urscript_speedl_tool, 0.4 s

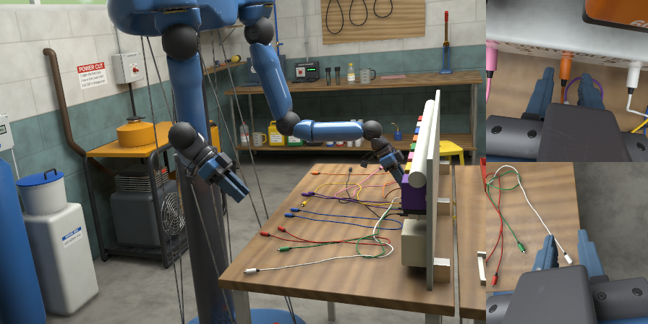R -48 429 1232, 64 73 -22, -33 0 -95, 28. L 529 603 1688, 46 87 -20, -41 0 -91, 34. Base. Camera 681, -3 27 96, 100 10 0

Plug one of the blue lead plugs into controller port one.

speedl(in_tool([0.000, 0.000, 0.000, 0.00, 0.00, 0.00]), a=5) # right
rq_move(178) # right
speedl(in_tool([-0.081, 0.075, -0.109, -0.56, -0.06, 1.02]), a=5) # left
rq_move(164) # left
set_base([0.000, 0.000, 0.000])
